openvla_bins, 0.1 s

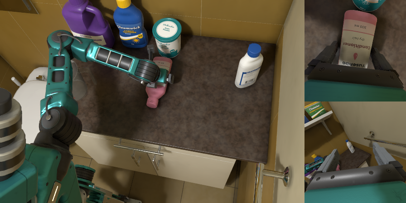R 14 284 602, 70 -65 30, 70 69 -16, 94. L 24 -90 1188, 21 4 98, 97 15 -21, 94. Camera 1045, -13 -44 -89

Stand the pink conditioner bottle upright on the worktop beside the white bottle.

128 128 128 128 128 128 255 128 128 128 128 128 128 255
